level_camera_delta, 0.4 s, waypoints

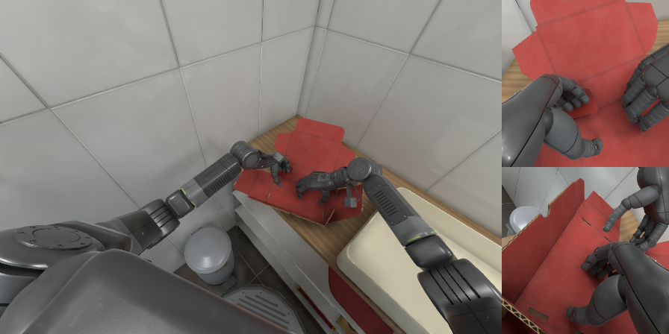R 219 631 375, 0 100 1, -92 0 39, 60, tips 15 8 125, 21 83 126, 4 83 125, -13 85 122, -27 87 110. L 121 600 451, 41 89 -22, -47 0 -88, 59, tips 15 -10 124, 21 -83 125, 4 -84 125, -12 -85 122, -27 -87 109. Base. Head 22 50. Camera 1449, 0 77 64, 100 0 0

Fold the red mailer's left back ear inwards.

R501510498499500500497t500503500i499500500m500501500r500500500l500500500 L463487509500500500501t500500500i499498500m500500500r500500500l500500500 B500500500 E500500
